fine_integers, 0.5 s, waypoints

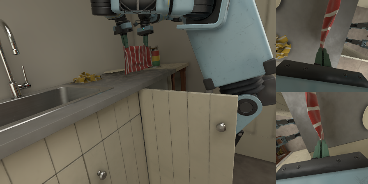R 467 -123 1108, 0 10 -100, 100 -10 -1, 2. L 486 92 1111, -1 -11 -99, -100 9 0, 2. Base. Camera -70 836 1064, 54 -80 -26, -84 -53 -12
46687,-12293,110802,-22736,-20621,-1044,226,48598,9230,111081,20646,-22603,1124,221,0,0,0

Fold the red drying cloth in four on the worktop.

46660,-12275,110969,-22760,-20484,-1202,98,48616,9225,111259,20651,-22601,1115,0,-77,9,2
